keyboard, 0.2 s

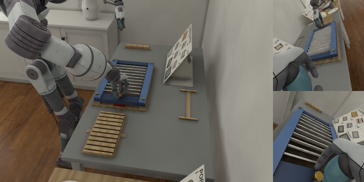R -93 859 1147, 1 100 -1, 47 0 89, 30, tips 21 33 153, 30 83 155, 6 83 154. L -121 744 1804, 1 100 0, -31 0 95, 11, tips 24 -36 133, 26 -81 135, 9 -54 92. Base. Camera 1736, 0 59 81, 100 0 0

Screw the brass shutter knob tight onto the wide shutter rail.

R> f1 q8 x1
